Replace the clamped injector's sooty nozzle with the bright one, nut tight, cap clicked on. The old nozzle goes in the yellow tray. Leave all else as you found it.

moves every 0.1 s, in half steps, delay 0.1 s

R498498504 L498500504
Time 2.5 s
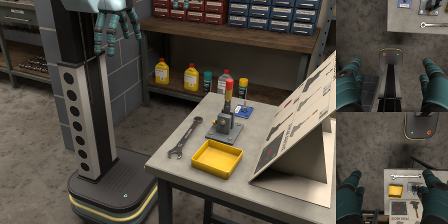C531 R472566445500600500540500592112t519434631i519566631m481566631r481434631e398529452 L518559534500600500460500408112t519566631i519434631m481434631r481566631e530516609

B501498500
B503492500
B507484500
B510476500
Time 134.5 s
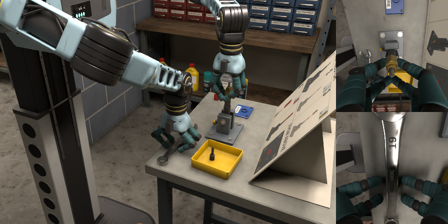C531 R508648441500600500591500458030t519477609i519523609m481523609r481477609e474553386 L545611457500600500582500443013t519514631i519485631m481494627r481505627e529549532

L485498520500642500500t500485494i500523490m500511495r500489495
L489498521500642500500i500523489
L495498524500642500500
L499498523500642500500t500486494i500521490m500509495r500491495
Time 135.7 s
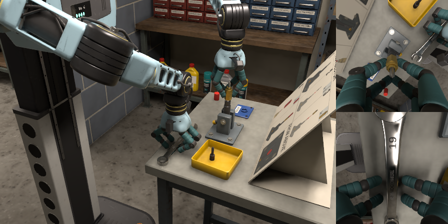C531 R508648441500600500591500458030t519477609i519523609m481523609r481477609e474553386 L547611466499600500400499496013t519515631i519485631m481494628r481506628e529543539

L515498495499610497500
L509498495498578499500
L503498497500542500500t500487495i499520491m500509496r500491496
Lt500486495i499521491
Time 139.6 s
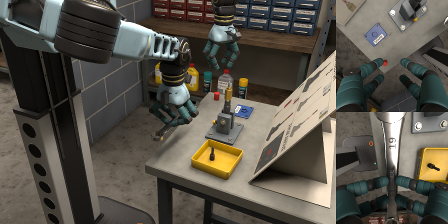C531 R506622437501600500585499448009t519487607i519513608m481512607r481487607e472539376 L545604502500600500412500453031t519523631i519476631m481476631r481523631e513536569

R549450453499542502500 L485564559500412500500
R574474467499538502500 L488564558500412500500
R575490496500526500500 L490566552500418500500
R562496523500516500500 L492566546500428500500
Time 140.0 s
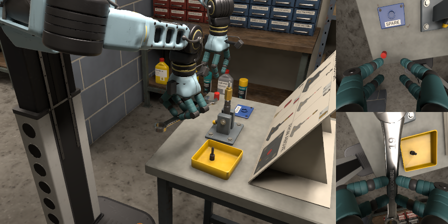C531 R515614429500600500571500429010t519487607i519513608m481513608r481487607e469535372 L543616512499600500447499415031t519523631i519476631m481476631r481523631e507538575

R542498534 L493566534501448498500
R526498532 L494562521501468498500
R511498520 L494550509501484498500
L495538502
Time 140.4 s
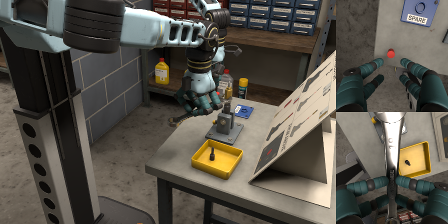C531 R523614434499600500567500426010t519487607i519513608m481513608r481487607e474536379 L542627518500600500474500403031t519523631i519476631m481476631r481523631e505539577

L496522498
hold
R496498498501500498500
Rt500509494i500485486m500485487r500514490e503492503 L497498501500500500500
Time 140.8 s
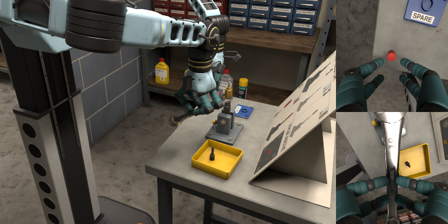C531 R523614435500600500567500426010t519487607i519513608m481513608r481487607e474537380 L542631518500600500476500403031t519523631i519476631m481476631r481523631e506541576

hold
hold
hold
R499498502499500497500
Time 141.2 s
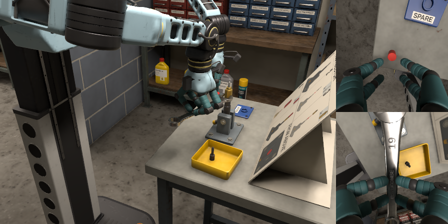C531 R523614435500600500567500426010t519487607i519513608m481512607r481487607e475535380 L542631518500600500476500403031t519523631i519476631m481476631r481523631e506541576

R500500504497500497500
R501500507495500496500
R501500507 L496498498
R501498509
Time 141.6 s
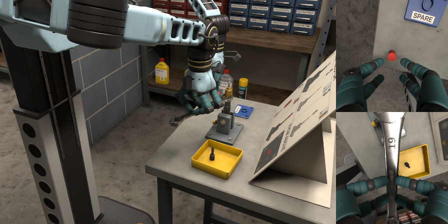C531 R524614436501600498567498426010t519487607i519513607m481512607r481487608e475535381 L542631518500600500476500403031t519523631i519476631m481476631r481523631e506541576

R501498509
R501498509
R503498510
hold
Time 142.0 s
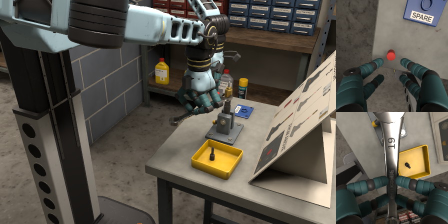C531 R523614436502600498567497426010t519487608i519513607m481512607r481487608e476535382 L542631517500600500476500403031t519523631i519476631m481476631r481523631e506541576

R502496512
R503496514
R507496516
R500498504500500500500
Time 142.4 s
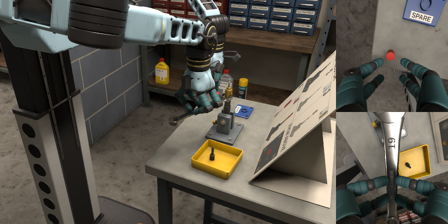C531 R523614436502600498567497426010t519487608i519513607m481512607r481487608e476535382 L542631517500600500476500403031t519523631i519476631m481476631r481523631e506541576

R498498504t500509492i500485487r500515487
hold
hold
hold
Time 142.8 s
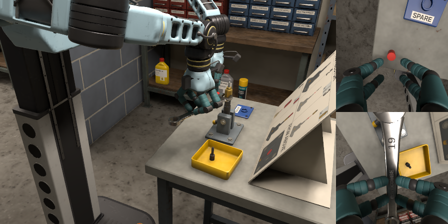C531 R523614436502600498567497425010t519487607i519513607m481512608r481487608e476536382 L542631518500600500476500403031t519523631i519476631m481476631r481523631e506541576

hold
R497496501502496501500
R495494496506494502500
R493496495
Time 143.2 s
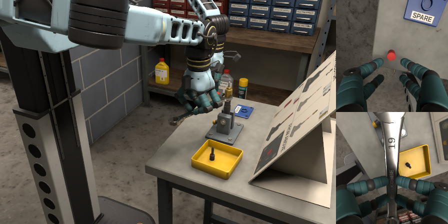C531 R523614436501600498567498426010t519487607i519513607m481512607r481487608e476536382 L542631518500600500476500403031t519523631i519476631m481476631r481523631e506541576

hold
hold
hold
hold
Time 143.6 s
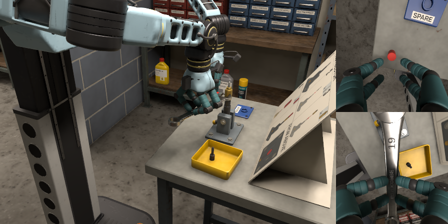C531 R523614436500600500568500427010t519487607i519513607m481512608r481487608e475536380 L542631518500600500476500403031t519523631i519476631m481476631r481523631e506541576

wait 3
R496498498
hold
hold
R492498493 L496480498500498500500
R487498484500500500500 L497460497500494500500
R478498469 L496426488500488500500
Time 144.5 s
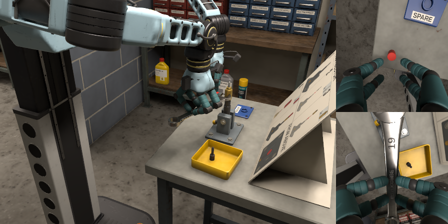C531 R522614436500600500568500427010t519487607i519513607m481512608r481487608e474536380 L542630518500600500476500403031t519523631i519476631m481476631r481523631e506540576

R470498458 L498404473500484500500
R463502457500496500500 L498394445500480500500
R461510469500490500500 L498400419500478500500
R462524502499476502500 L498410398502478501500
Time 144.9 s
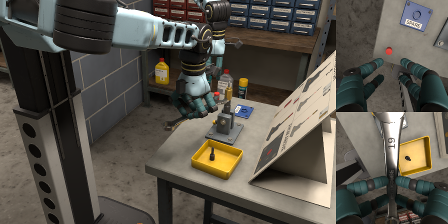C531 R518614430501600500569500427010t519487607i519513607m481512608r481487608e471535374 L542616514500600500484500401031t519523631i519476631m481476631r481523631e505538577

R462540534499464502500 L497416389502480501500
R462556562499454502500e525526538 L499420385502480501500
R463568571500454500500e527532545 L500424383500480500500e572490413
R470584559501462498500e524542547 L498432378500478500500e568490400
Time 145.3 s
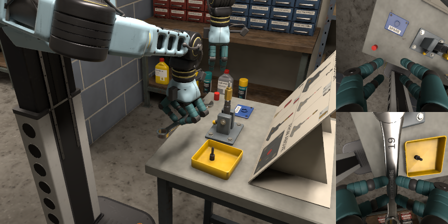C531 R512620433500600500581500441010t519487607i519513607m481512608r481487608e471538375 L542602496500600500497500400031t519523631i519476631m481476631r481523631e515538567

R478596539501474498500e516554541 L497442374498478499500e561490391
R486596518503486499500e505556530 L497458374500480500500e556496389
R491586507e501550524 L499474381498482499500
R496568500 L497496402498486499500
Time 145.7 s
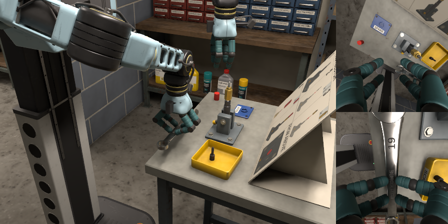C531 R508636442500600499590500457010t519487607i519513607m481512608r481487608e475546383 L543592476500600500510500400031t519523631i519476631m481476631r481523631e526537550

R496550500501500498500 L496514425498490499500
R496532498 L496524455498494499500
R497520501 L497526480
L498518495
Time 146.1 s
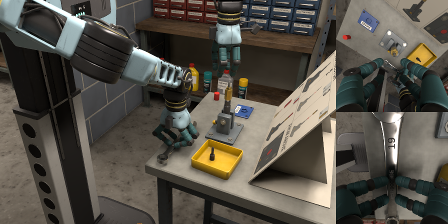C531 R508646442500600500590500457010t519487607i519513607m481512608r481487608e474552385 L543593461499600500516501401031t519523631i519476631m481476631r481523631e530538537

hold
hold
hold
hold
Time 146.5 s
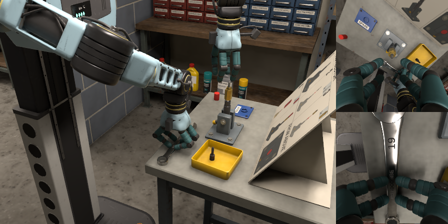C531 R508647442500600500590500457010t519487607i519513607m481512608r481487608e474553386 L543595461500600500517500401031t519523631i519476631m481476631r481523631e530539536

R498500499t500505497i500492494m500492494r500508494 L498520499
R499500497t500499500i500499500m500501500r500501500 L498542499
Rt500498500i500502500m500502500r500498500 L498566499
Rt500495500i500505500m500505500r500495500 L496574498501500498500
Rt500492501i500509501m500509501r500491501 L496566498
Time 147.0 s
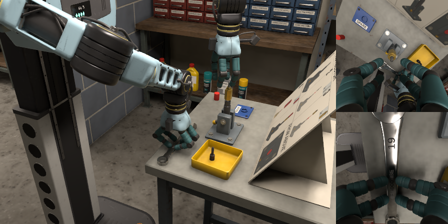C531 R508647442500600500590500457010t519487607i519513608m481513607r481487608e474553386 L543601460499600500517500401031t519523631i519476631m481476631r481523631e530541536

Rt500493501r500491501 L496548500
Rr500494501 L497526501
Rt500498501m500503501
hold
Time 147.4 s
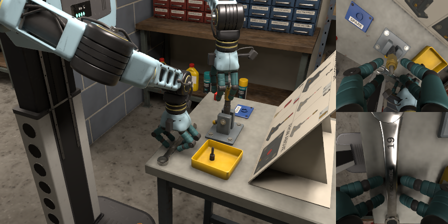C531 R508647442500600500590500457026t519479608i519521608m481521608r481479609e474553386 L543610460500600500517500401031t519523631i519476631m481476631r481523631e530545535

hold
R498502499500498500500
R498506499500494500500
hold
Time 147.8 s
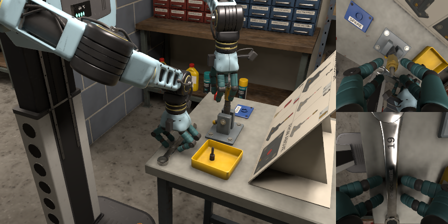C531 R508648442500600500591500458028t519478609i519522608m481522609r481478609e474553386 L543611461500600500517500401031t519523631i519476631m481476631r481523631e530545535

hold
Rt500499500
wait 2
L497498501500520500500t500494500i500506500m500511500r500490500
Rt500499501 L498498506500536500500
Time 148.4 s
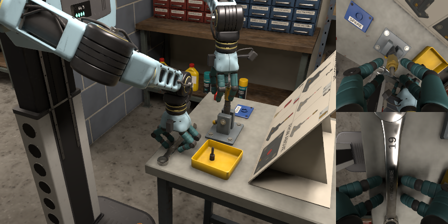C531 R508648442500600500591500459028t519478609i519522608m481522609r481478609e474553386 L543611461500600500517500401031t519523631i519476631m481476631r481523631e530545535

Rm500501501 L498498506500536500500t500494500i500506500m500505500r500495500
Lt500494500i500506500m500504500r500496500
Lt500497499i500504499m500503499r500497499
Lt500490496i500516494m500517494r500484494
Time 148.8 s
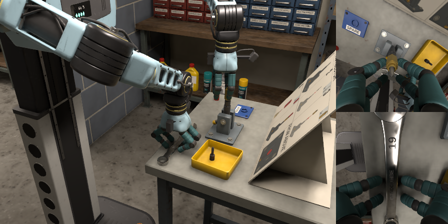C531 R508648442500600500591500459028t519477609i519522608m481522609r481478609e474553386 L543611461500600500499500400017t519516632i519483632m481485631r481515631e530545536

Lt500482491i500528486m500527486r500473486
L498498499500502500500t500480490i500530483m500527484r500473484
Rm500502501 L497498501500512500500t500482492i500528485m500519489r500481489
L498496504500524500500t500485494i500523489m500514493r500486493
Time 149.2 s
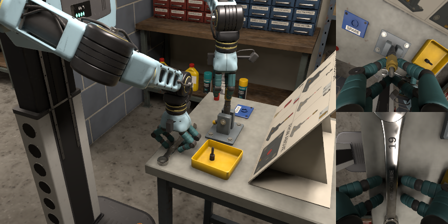C531 R508648442500600500591500459028t519477609i519522608m481522609r481478609e474553386 L543611461500600500498500400013t519514630i519485631m481495628r481505627e530545536

L498496504500528500500t500488495i500520490m500512494r500488494
L498498504500524500500i500520491
Lm500512494r500488494
hold
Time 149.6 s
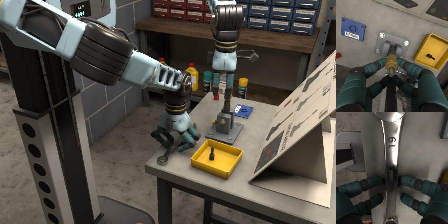C531 R508648442500600500591500459028t519477609i519522608m481523609r481478609e474553386 L543611462500600500484500401013t519514630i519485631m481495628r481506628e530544536

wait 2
Rt500505500i500496500m500495500r500505500 Lt499494498i500510496m500506497r500494497
Lt500499500i500499500m500500499r500500499
Rt500505500i500496500 Lt500502500i500498500m500498500r500502500
Rt500505500i500496500m500495500r500505500 L497494501t500504500i500496500m500496500r500504500
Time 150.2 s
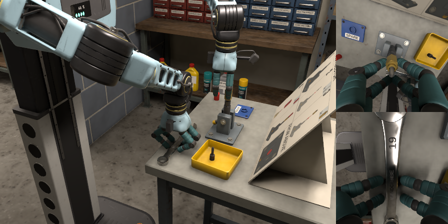C531 R508648442500600500591500459023t519481609i519519608m481520609r481480609e474553386 L543611462500600500483500401015t519515631i519484631m481494628r481506628e530544536

Rt500505500i500496500m500495500r500505500 L496478500t500509500i500492500m500488502r500511502
Rt500505500i500496500 L496456500t499509500m500487502r500513502
R498502499t500499500i500499500m500499500r500501500 L496426498t499504500i500496500m500488502r500512502
Rt500504497i500492495m500493495r500507495 L498404504500502500500m500492501
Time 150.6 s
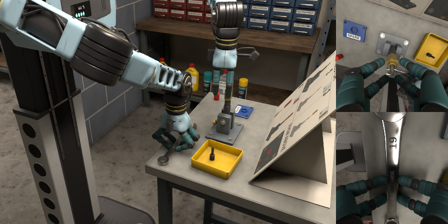C531 R508648442500600500591500460015t519485609i519517609m481516609r481484609e474553386 L543608462500600500483500401029t519523631i519477631m481485629r481515629e530543537

Rt500509493i500485489m500486489r500514489 L499404523m500495501r500505501
Rt500512490i500482485m500482485r500518485 L498420549
Rt500510492i500484488m500484488r500516487 L497456587500502500500
R496502500t500508495i500488492m500488492r500512492 L496488617
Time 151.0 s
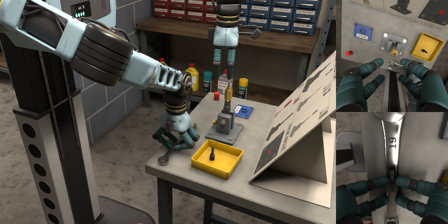C531 R508648442500600500591500459009t519488606i519513606m481512606r481488606e474553386 L543593465500600499482500402031t518524631i519476631m481477631r481523631e529538541

R496496500i500487491r500513491 L499524631502504501500
R496486500t500508494i500487490m500487490 L497550630502504501500
R498468499t500509493i500486489r500514489 L496574621502504501500
R499446497 L494588612502504501500
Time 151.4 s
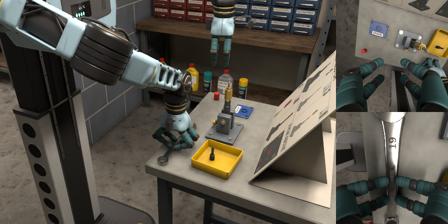C531 R508647442500600500591500459009t519488607i519513607m481512607r481488607e474553386 L543594485501600499480499402031t518524631i519476631m481477631r481523631e521537559

R498418495500502500500e501452477 L495594608502504501500
R499394491500506500500e500438472 L494598605502504501500
R500382483500516500500e495432465 L495596597500504500500
R505382472500526500500e486438460 L495594587
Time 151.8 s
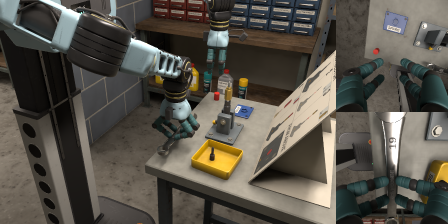C531 R508635441500600500591500459009t519488607i519513607m481512607r481488607e474546382 L542610504500600500478500402031t518523631i519476631m481477631r481523631e510539572

R516396461500536500500e483448463 L496586563501502498500
R528414453500542500500e481458466 L496576542
R546444452499542502500e490474483 L496558520
R557470456499536502500e499490497 L497542507
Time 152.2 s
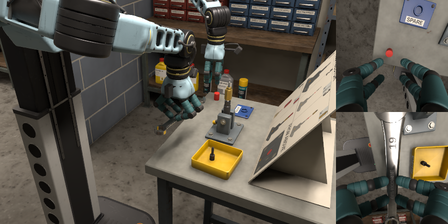C531 R511617436501600500582499443009t519488607i519513608m481513607r481488607e471536375 L542625517500600500477500403031t518523631i519476631m481477631r481523631e505540577

R558488480499526502500i500485487m500486488r500514489e512502518 L497522501e507504494
R550496505500518500500e520506530 L497510501e507498494
R535496521 Le507494494
R521498523
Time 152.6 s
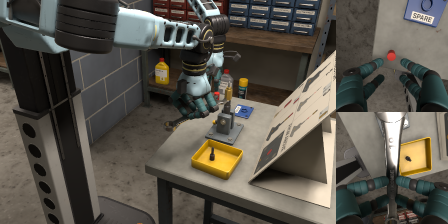C531 R520614431499600500571500429009t519488607i519513608m481513608r481488607e472535377 L542631518500600500477500403031t518523631i519476631m481477631r481523631e506541576

R508498516 L496498498
hold
hold
hold
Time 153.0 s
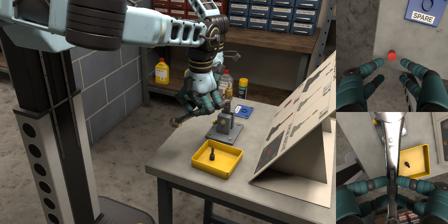C531 R523614435500600500569500428010t519488607i519513608m481513608r481488607e475536380 L542631518500600500477500403031t518523631i519476631m481477631r481523631e506540576

hold
R498498499501500498500
R502498501499500497500
R505498504498500495500
R506498507
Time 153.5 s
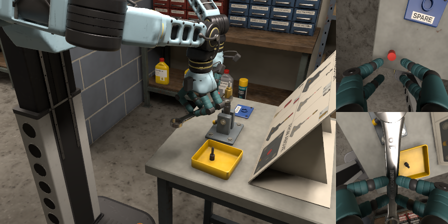C531 R524614435501600499569499428010t519488607i519513608m481513608r481488607e475536380 L542631518500600500477500403031t518523631i519476631m481477631r481523631e506540576

R503496508
R503496508499500497500
R503496510
R503498510
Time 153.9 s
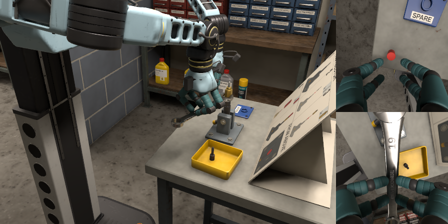C531 R524614435502600498569497428010t519488607i519513608m481513608r481488607e475536381 L542631517500600500477500403031t518523631i519476631m481477631r481523631e506540576

R502498512t500509494i500485486m500485487r500513490
hold
R500498506
R500496506
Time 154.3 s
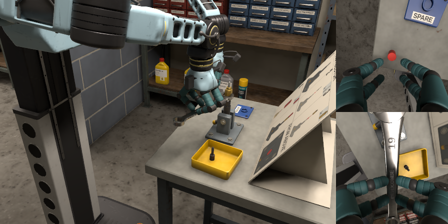C531 R525614437502600498570497428010t519488607i519513608m481513608r481488607e476536382 L542631518500600500477500403031t518523631i519476631m481477631r481523631e506540576

R501496507
R503498508
R506498511
R506498511
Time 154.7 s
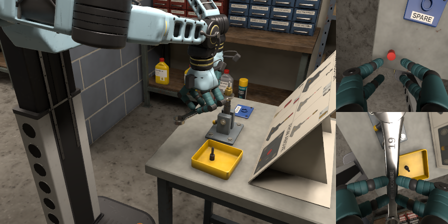C531 R525614438502600498569497428010t519487607i519513608m481513608r481488607e476536383 L542631518500600500477500403031t518523631i519476631m481477631r481523631e506540576

R506498511
R505498509
hold
hold
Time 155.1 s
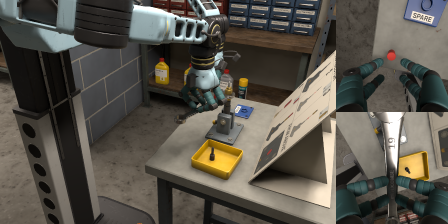C531 R526614439502600498569497428010t519487607i519513608m481513608r481488607e477536385 L542631518500600500477500403031t518523631i519476631m481477631r481523631e506540576

hold
hold
hold
R492498503504508502500
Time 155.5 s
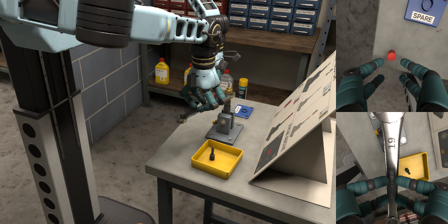C531 R527614440502600498569497428010t519487607i519513608m481513608r481488607e477537385 L542631518500600500477500403031t518523631i519476631m481477631r481523631e506540576

R487498510505516504500
R482498518505524504500
R477498525502530501500
R475498529502534501500
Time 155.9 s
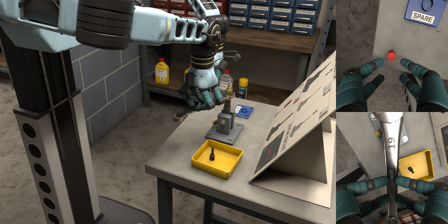C531 R525614442500600500563500422010t519487607i519513607m481513608r481488607e477537385 L542631518500600500477500403031t518523631i519476631m481477631r481523631e506540576

R474498533500536500500e508496516
R475496535500536500500
R476496538500536500500
R480498539500536500500
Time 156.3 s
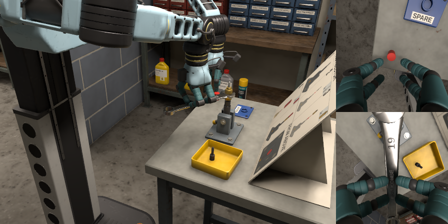C531 R521614447500600500546500411010t519487607i519513607m481513608r481488607e478537387 L542631518500600500477500403031t518523631i519476631m481477631r481523631e506540576

R481498537503536499500
R485498533501530498500m500485486r500513490
R488498525500520500500
R491496518500512500500
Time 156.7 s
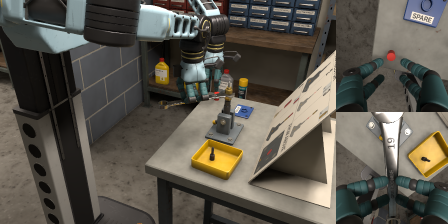C531 R519614452501600500528500404010t519487607i519513608m481513608r481488607e479537389 L542631517500600500477500403031t518523631i519476631m481477631r481523631e506540576

hold
hold
hold
R494498509501504498500
R494498510
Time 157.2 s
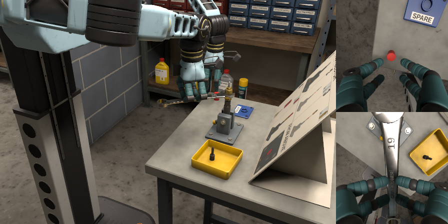C531 R519614452500600500525500403010t519488607i519513608m481513608r481488607e479537390 L542631517500600500477500403031t518523631i519476631m481477631r481523631e506540576

R494498510500504500500
hold
hold
hold
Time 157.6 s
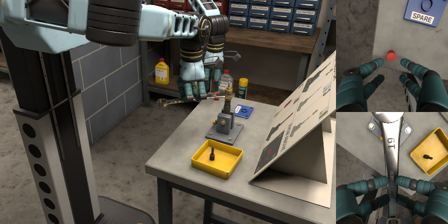C531 R519614453500600500524500403010t519488607i519513608m481513608r481488608e480537391 L542631518500600500477500403031t518523631i519476631m481477631r481523631e506540576

R494496509501504498500
R494496510
R494496510500506500500
R494498510500504500500
R494498509
